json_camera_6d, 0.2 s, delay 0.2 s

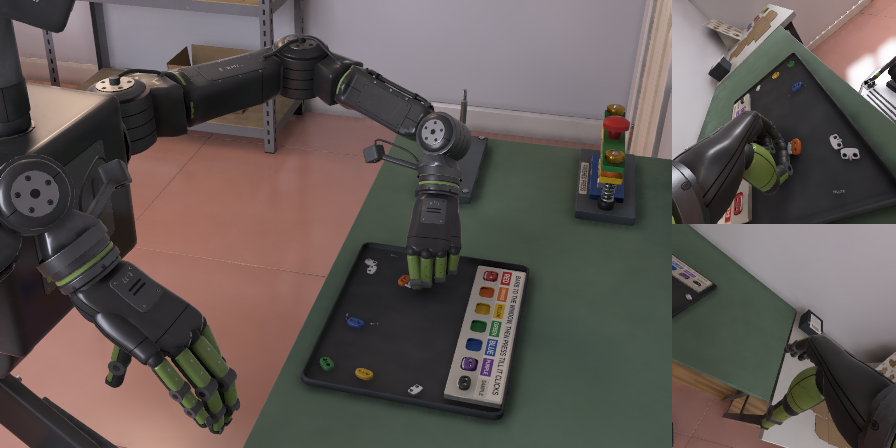R -154 154 861, 0 86 51, 94 17 -28, 96, tips 15 -12 123, 21 106 124, 4 106 125, -13 107 122, -28 104 102. L 124 92 1369, 0 87 49, 19 -48 86, 0, tips 17 -40 106, 19 -52 107, 6 -44 71, -10 -40 63, -21 -39 57. Base. Camera 789, 0 -86 -52
{"right": {"position": [-0.154, 0.154, 0.861], "rotation": [0.330, -0.485, 0.810, 0.944, 0.169, -0.284], "gripper": 0.096, "thumb": [0.015, -0.012, 0.123], "index": [0.021, 0.106, 0.124], "middle": [0.004, 0.106, 0.125], "ring": [-0.013, 0.107, 0.122], "little": [-0.028, 0.104, 0.102]}, "left": {"position": [0.124, 0.092, 1.369], "rotation": [-0.982, -0.093, 0.164, 0.189, -0.480, 0.857], "gripper": 0.000, "thumb": [0.017, -0.040, 0.106], "index": [0.019, -0.052, 0.107], "middle": [0.006, -0.044, 0.071], "ring": [-0.010, -0.040, 0.063], "little": [-0.021, -0.039, 0.057]}, "base": [0.000, 0.000, 0.000]}

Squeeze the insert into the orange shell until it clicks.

{"right": {"position": [-0.154, 0.154, 0.861], "rotation": [0.330, -0.485, 0.810, 0.944, 0.168, -0.284], "gripper": 0.096, "thumb": [0.015, -0.012, 0.123], "index": [0.021, 0.106, 0.124], "middle": [0.004, 0.106, 0.125], "ring": [-0.013, 0.107, 0.122], "little": [-0.028, 0.104, 0.102]}, "left": {"position": [0.124, 0.085, 1.366], "rotation": [-0.982, -0.093, 0.165, 0.189, -0.480, 0.857], "gripper": 0.000, "thumb": [0.017, -0.038, 0.107], "index": [0.018, -0.057, 0.108], "middle": [0.006, -0.043, 0.073], "ring": [-0.010, -0.040, 0.064], "little": [-0.021, -0.039, 0.058]}, "base": [0.000, 0.000, 0.000]}
